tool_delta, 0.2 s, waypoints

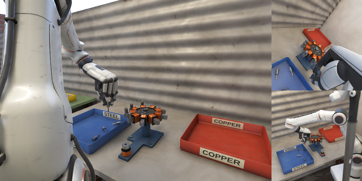R -141 224 688, 1 100 -1, 98 -1 -22, 0, tips 20 52 176, 26 82 179, 10 65 89, -14 61 80, -31 59 72. Base. Camera 414, -1 24 97, 100 3 0

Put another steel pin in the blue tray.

R514460535501500500500t505526491i502472488m500499500r500500500l501500500 B500500500
